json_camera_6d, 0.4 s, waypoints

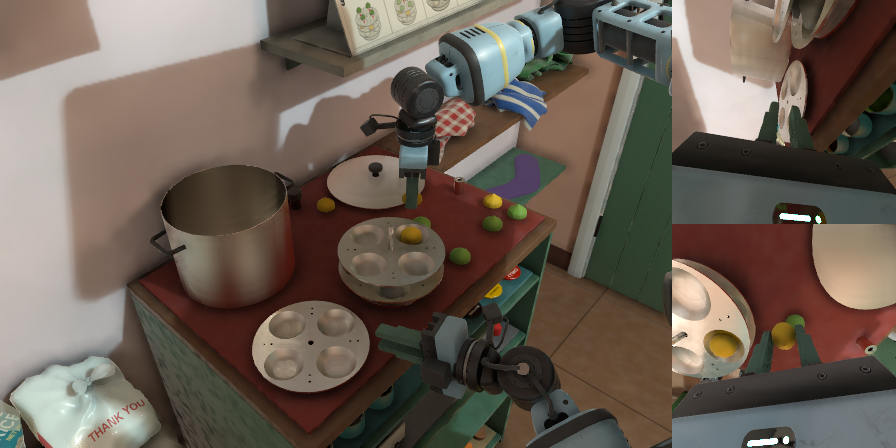R 144 -53 1056, 4 80 60, 15 -60 78, 31. L 75 169 827, -82 -14 55, 20 84 51, 16. Base. Camera 699, -4 -80 -60
{"right": {"position": [0.144, -0.053, 1.056], "rotation": [-0.987, -0.059, 0.149, 0.155, -0.601, 0.785], "gripper": 0.031}, "left": {"position": [0.075, 0.169, 0.827], "rotation": [0.532, -0.529, 0.661, 0.202, 0.838, 0.507], "gripper": 0.016}, "base": [0.000, 0.000, 0.000]}

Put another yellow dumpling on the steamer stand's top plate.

{"right": {"position": [0.060, 0.002, 0.950], "rotation": [-0.987, -0.060, 0.148, 0.154, -0.600, 0.785], "gripper": 0.030}, "left": {"position": [0.075, 0.169, 0.826], "rotation": [0.533, -0.529, 0.661, 0.202, 0.838, 0.508], "gripper": 0.016}, "base": [0.000, 0.000, 0.000]}
